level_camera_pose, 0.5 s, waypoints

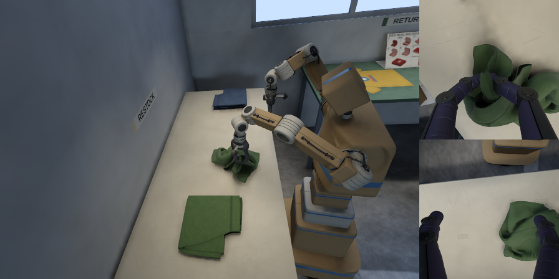R 265 758 1106, 0 100 0, -25 0 -97, 126, tips 0 -74 146, 0 74 147. L 64 859 855, -2 100 -3, -90 -1 43, 1, tips 0 4 146, 0 -13 147. Base. Camera 1790, -7 63 77, 99 11 0
R566690527500600500475500403126t500500500i500500500 L516715464498600497410499543001t500500500i500500500 B500500500

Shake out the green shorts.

L517703465502599517418492557000t500469479i500545468
